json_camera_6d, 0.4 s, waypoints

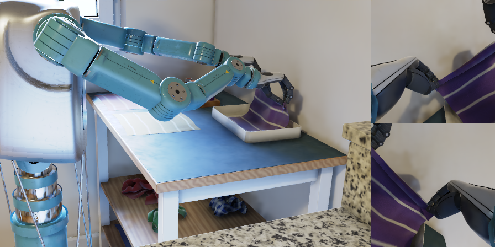R 313 -74 1516, 50 76 43, 81 -58 9, 0, tips 16 42 122, 19 57 125, 4 55 125. L 250 -150 1692, 50 75 43, -81 59 -9, 0, tips 16 -43 122, 19 -55 125, 4 -51 123. Base. Camera 508, 2 -95 -31
{"right": {"position": [0.313, -0.074, 1.516], "rotation": [-0.320, -0.296, 0.900, 0.806, -0.585, 0.095], "gripper": 0.000, "thumb": [0.016, 0.042, 0.122], "index": [0.019, 0.057, 0.125], "middle": [0.004, 0.055, 0.125]}, "left": {"position": [0.250, -0.150, 1.692], "rotation": [0.317, 0.298, -0.901, -0.805, 0.586, -0.089], "gripper": 0.000, "thumb": [0.016, -0.043, 0.122], "index": [0.019, -0.055, 0.125], "middle": [0.004, -0.051, 0.123]}, "base": [0.000, 0.000, 0.000]}

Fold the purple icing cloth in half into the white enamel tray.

{"right": {"position": [0.324, -0.065, 1.523], "rotation": [-0.320, -0.295, 0.900, 0.801, -0.591, 0.091], "gripper": 0.000, "thumb": [0.018, 0.062, 0.113], "index": [0.020, 0.040, 0.118], "middle": [0.004, 0.050, 0.121]}, "left": {"position": [0.261, -0.140, 1.699], "rotation": [0.316, 0.297, -0.901, -0.801, 0.593, -0.085], "gripper": 0.000, "thumb": [0.018, -0.062, 0.114], "index": [0.020, -0.039, 0.118], "middle": [0.004, -0.048, 0.122]}, "base": [0.000, 0.000, 0.000]}
